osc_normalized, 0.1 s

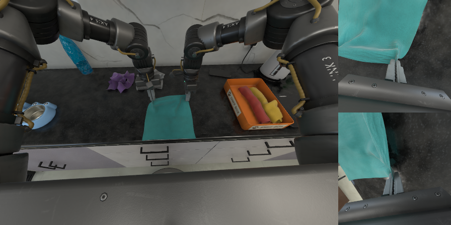R 525 -125 52, -15 0 -99, 99 -1 -15, 2. L 526 63 66, -15 -8 -99, 0 100 -8, 2. Base. Head -3 56. Camera 121 -4 521, 56 -3 -83, -5 -100 0

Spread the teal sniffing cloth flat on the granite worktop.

[0.072, -0.002, -0.016, 0.012, -0.015, -0.003, 1.00, 0.077, -0.001, -0.012, 0.001, -0.013, 0.001, 1.00, 0.000, 0.000, 0.000, 0.000, 0.000]
